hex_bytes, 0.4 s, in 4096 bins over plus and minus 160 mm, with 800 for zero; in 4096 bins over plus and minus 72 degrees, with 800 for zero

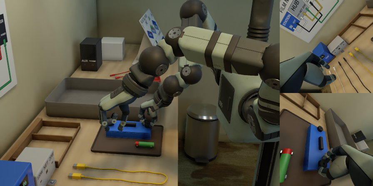R 37 581 1038, 1 100 0, -70 0 72, 19, tips 13 25 104, 19 57 105, 6 57 105, -8 34 54. L -62 409 715, 0 100 0, 100 0 5, 11, tips 13 -23 104, 13 -56 105, 5 -37 62, -8 -34 56. Base. Camera 630, 0 40 92, 100 -1 0

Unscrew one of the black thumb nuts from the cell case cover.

8007FB8098077F559BF6C80881E7F88087E07FD7F57E37F88008017DC800800800800800800DBC800800800800800800800800800800800800800800800
